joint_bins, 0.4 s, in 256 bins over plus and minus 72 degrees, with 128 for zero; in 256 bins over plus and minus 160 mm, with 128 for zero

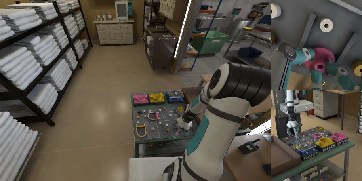R joints 27 25 132 1 22 89, 397 -170 882, 0 0 -100, -45 -89 0, 24, tips 0 -20 146, 101 -33 139, 13 17 147, -12 15 147, -101 -33 139. Torso joints 723. Base. Camera 24 184 1674, 72 -2 -70, -2 -100 0

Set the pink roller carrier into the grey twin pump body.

119 123 124 128 136 139 15 128 128 128 123 130 131 128 128 128 128 128 128 133 130 131 128 128 128 128
